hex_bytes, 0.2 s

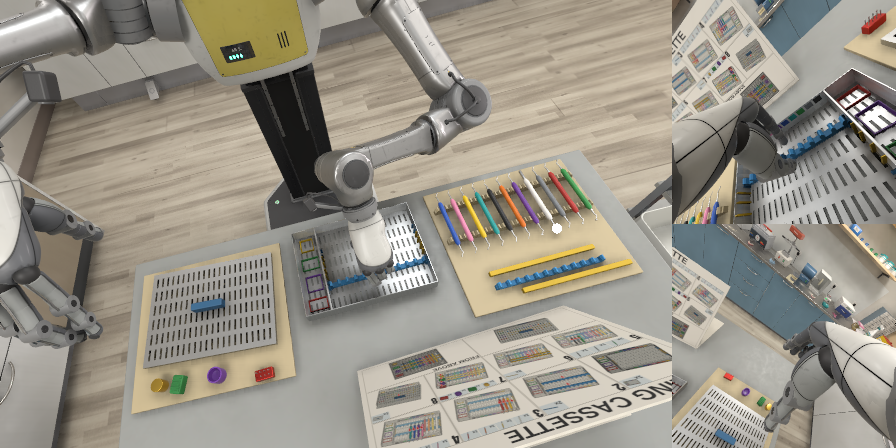R -329 326 136, 0 100 0, 21 0 -98, 104, tips 9 -10 133, 25 112 135, 7 113 135, -11 113 131. L -21 687 266, 8 100 1, -27 1 96, 13, tips 15 -29 134, 16 -72 135, 7 -46 74, -11 -44 67. Base. Camera 721, -13 87 48, 99 15 0

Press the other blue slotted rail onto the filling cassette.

80080080080080080000080080080080080080080080080080080080078A7D56F3800800800EF680A7D37FC80882F7FD8007F3821800802816800800800
